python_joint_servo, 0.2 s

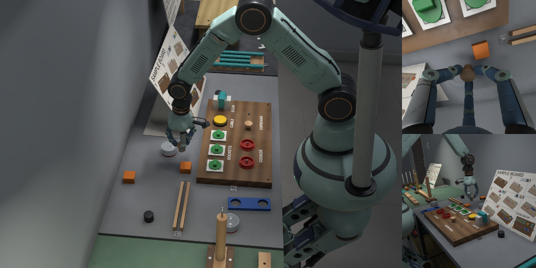R joints 3 32 107 2 31 -50, 461 -25 838, 1 1 -100, 70 72 1, 26, tips 0 -22 146, 16 9 146, -19 10 146. Torso joints 258. Base. Camera 251 1262 1982, 8 -76 -64, -99 -11 0
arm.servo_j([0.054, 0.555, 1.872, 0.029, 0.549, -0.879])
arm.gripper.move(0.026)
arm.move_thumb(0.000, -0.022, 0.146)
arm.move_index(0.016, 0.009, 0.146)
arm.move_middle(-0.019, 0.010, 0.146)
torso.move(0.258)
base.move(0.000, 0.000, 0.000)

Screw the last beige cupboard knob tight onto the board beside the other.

arm.servo_j([0.168, 0.489, 2.002, 0.060, 0.496, -1.219])
arm.gripper.move(0.011)
arm.move_thumb(0.000, -0.014, 0.143)
arm.move_index(0.005, 0.003, 0.140)
arm.move_middle(-0.007, 0.004, 0.141)
